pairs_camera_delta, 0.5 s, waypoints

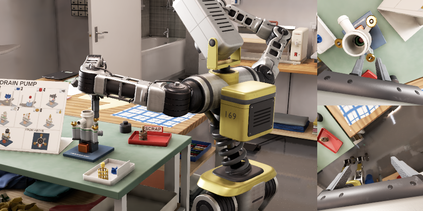R 257 -228 2060, 0 96 27, 74 -18 65, 110. L -255 33 1888, -2 97 23, -32 -23 92, 31. Base. Camera 704, 0 -96 -27

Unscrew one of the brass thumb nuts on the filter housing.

R: position x=+0 y=+0 z=+0 | L: position x=+1 y=+0 z=+2 rotation rx=-1.8 ry=+64.9 rz=+15.5 | base forward=+0 left=+0 turn_left=+0.0
